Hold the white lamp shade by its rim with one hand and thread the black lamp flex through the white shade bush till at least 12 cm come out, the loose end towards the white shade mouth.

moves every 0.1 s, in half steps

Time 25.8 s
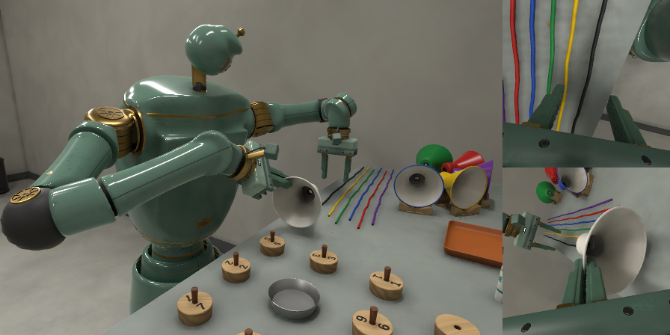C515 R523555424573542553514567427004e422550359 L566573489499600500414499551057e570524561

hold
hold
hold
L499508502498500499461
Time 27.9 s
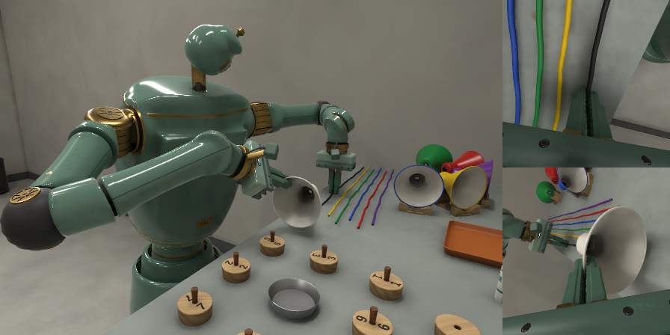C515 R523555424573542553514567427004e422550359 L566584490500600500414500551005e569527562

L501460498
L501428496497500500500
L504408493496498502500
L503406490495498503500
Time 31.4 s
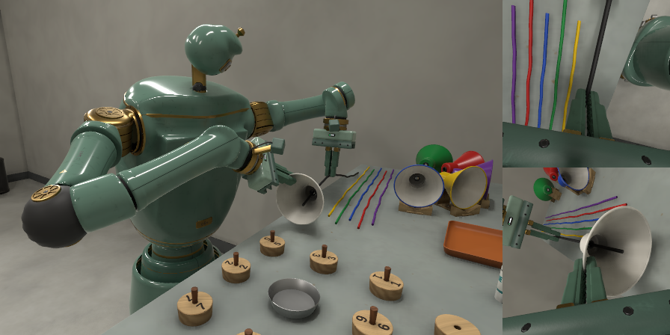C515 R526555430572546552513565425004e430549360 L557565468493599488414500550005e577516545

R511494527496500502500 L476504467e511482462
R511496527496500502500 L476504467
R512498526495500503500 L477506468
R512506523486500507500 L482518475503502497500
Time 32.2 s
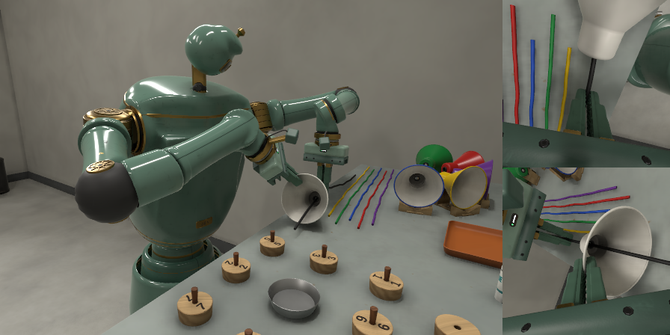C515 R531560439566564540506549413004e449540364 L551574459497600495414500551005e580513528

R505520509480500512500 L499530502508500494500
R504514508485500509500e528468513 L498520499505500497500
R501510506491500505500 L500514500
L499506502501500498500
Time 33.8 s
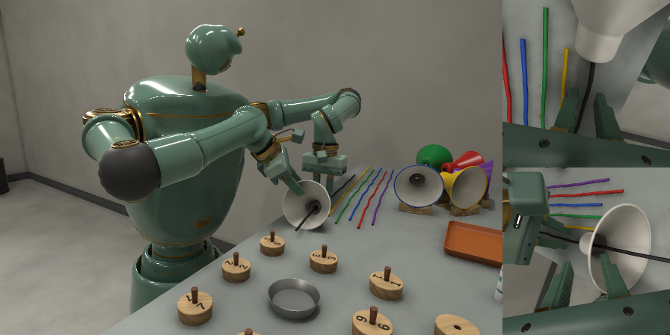C515 R532564441561573532503538407036e455533366 L550579459500600500414500551022e581514523

hold
hold
hold
R490486497 L502486504
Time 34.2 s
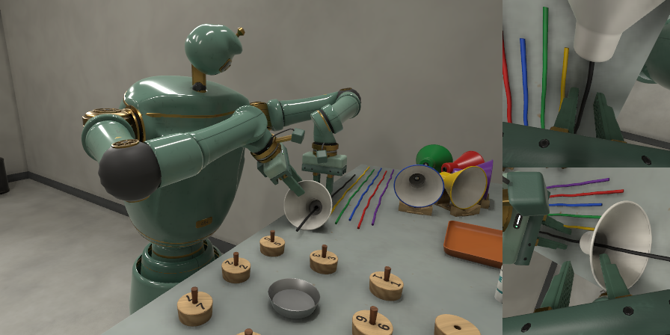C515 R532564441561573532503538407036e455533366 L550579459500600500414500551022e581514523

R481474492 L504472508
R467456486 L507452516
R461444481 L512438526
R461432481 L518430535
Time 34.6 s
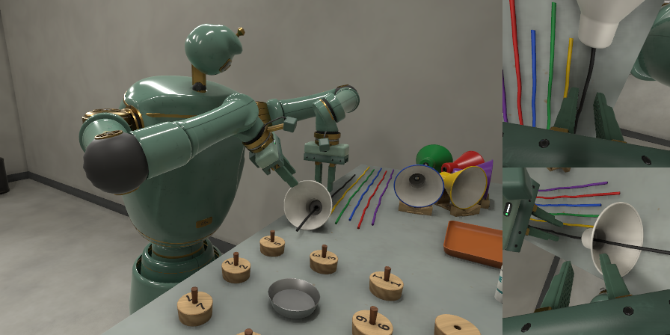C515 R527557439561573532503538407036e450529364 L552572461500600500414500551022e580511529

R469428485 L521432541
R476428491 L522440542
R484434494 L521448538
R490448497 L516460528
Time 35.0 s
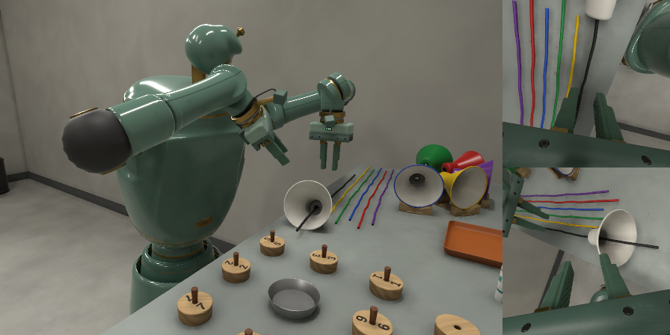C515 R521543436561573531503538407036e446520362 L556559469500600499414501551022e577508539

R494466498 L509474518
L504488508
R500494500
R499498502
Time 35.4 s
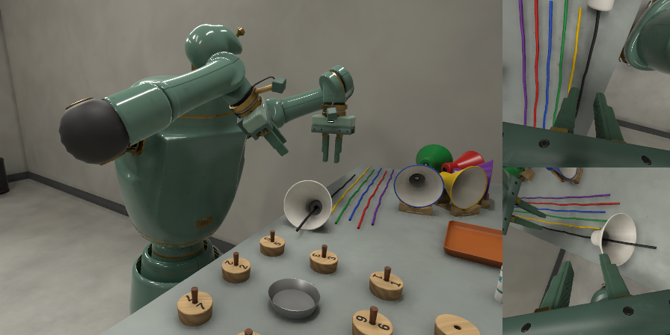C515 R520537435561573531503538407036e446518362 L558555472500600500414500551022e576508542

hold
hold
hold
hold
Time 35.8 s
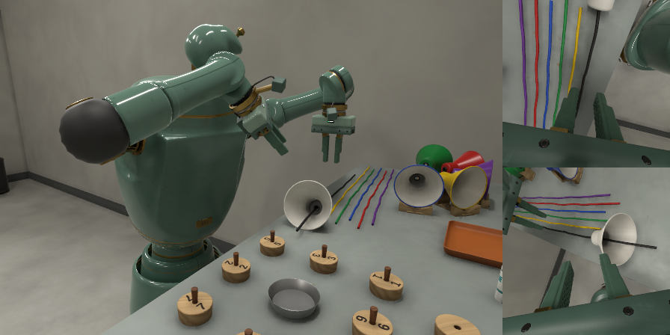C515 R520537435561573531503538407036e446518362 L558555472500600500414500551022e576508541

hold
hold
hold
hold
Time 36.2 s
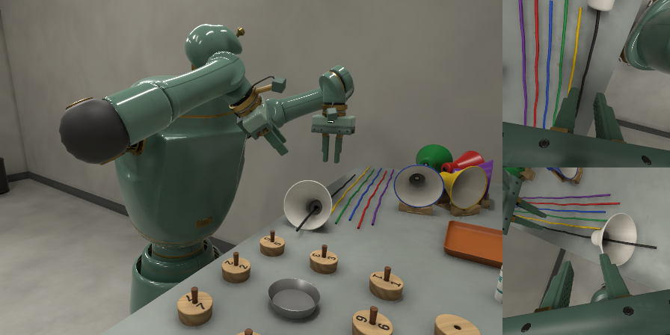C515 R520537435561573531503538407036e446518362 L558555472500600500414500551022e576508541

done
